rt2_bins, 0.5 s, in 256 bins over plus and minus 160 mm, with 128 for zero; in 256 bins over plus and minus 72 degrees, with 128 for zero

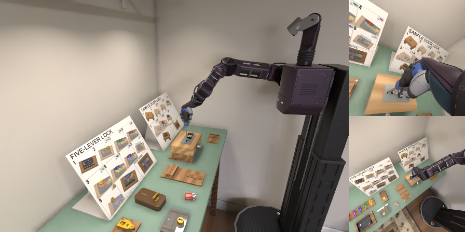R 592 33 238, 5 9 -99, 81 -58 -1, 20, tips 11 20 104, 21 53 105, 5 53 105, -8 36 47, -18 35 43. Base. Camera 479 1021 652, 16 -92 -37, -99 -17 -2

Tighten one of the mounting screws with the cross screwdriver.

0 129 127 128 129 129 228 239 128 128 128 128 128 128 128 128 128 128 128 128 128 128 128 128 128 128
